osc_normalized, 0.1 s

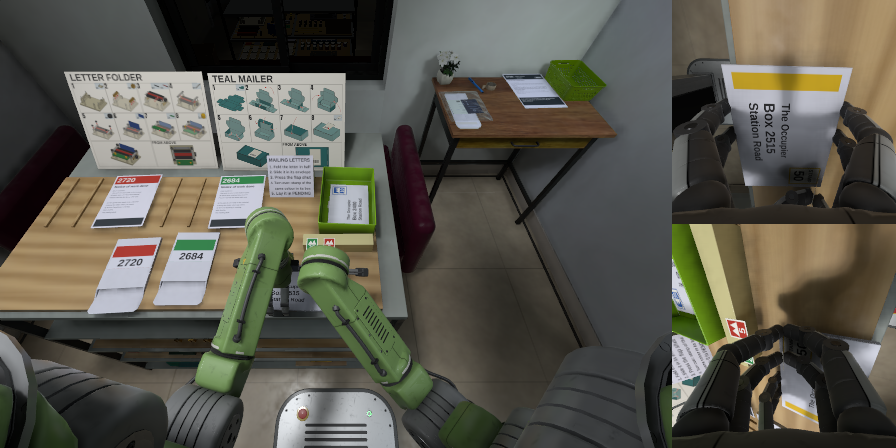R 428 27 62, 46 3 -89, -89 2 -46, 0, tips 18 -7 146, 18 6 146, -18 5 147, -18 -8 146. L 393 138 33, 0 6 -100, 100 0 0, 115, tips 18 67 147, 18 -64 147, -18 -64 147, -18 67 147. Base. Head 0 55. Camera 104 0 723, 57 0 -82, 0 -100 0

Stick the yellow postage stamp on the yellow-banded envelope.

[-0.003, 0.002, -0.016, 0.000, 0.075, 0.005, 1.00, 0.000, 0.000, 0.000, 0.000, 0.000, 0.000, 0.000, 0.000, 0.000, 0.000, 0.000, 0.000, 0.000, 0.000, 0.000, 0.000, 0.000, 0.000, -0.58, 0.000, 0.000, 0.000, 0.000, 0.000, 0.000, 0.000, 0.000, 0.000, 0.000, 0.000, 0.000, 0.000, 0.000, 0.000, 0.000, 0.000]
